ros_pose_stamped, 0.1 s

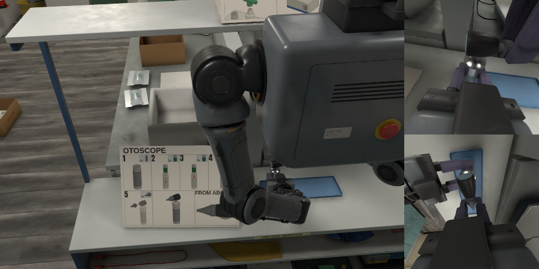R 359 -59 159, 1 -17 -98, 100 7 0, 23. L 358 -13 79, 91 -4 -41, -4 -100 0, 33. Base. Camera -581 321 1077, 78 -5 -63, -8 -100 -2
right_pose: {position: {x: 0.3595, y: -0.0590, z: 0.1587}, orientation: {x: 0.679, y: 0.729, z: -0.060, w: 0.064}}
right_gripper: {position: 0.0233}
left_pose: {position: {x: 0.3582, y: -0.0128, z: 0.0792}, orientation: {x: 0.838, y: -0.018, z: 0.545, w: 0.012}}
left_gripper: {position: 0.0328}
base: {forward: 0.0000, left: 0.0000, turn_left: 0.000}

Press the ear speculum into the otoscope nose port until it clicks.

right_pose: {position: {x: 0.3598, y: -0.0549, z: 0.1599}, orientation: {x: 0.679, y: 0.729, z: -0.059, w: 0.064}}
right_gripper: {position: 0.0010}
left_pose: {position: {x: 0.3582, y: -0.0128, z: 0.0798}, orientation: {x: 0.838, y: -0.018, z: 0.545, w: 0.012}}
left_gripper: {position: 0.0004}
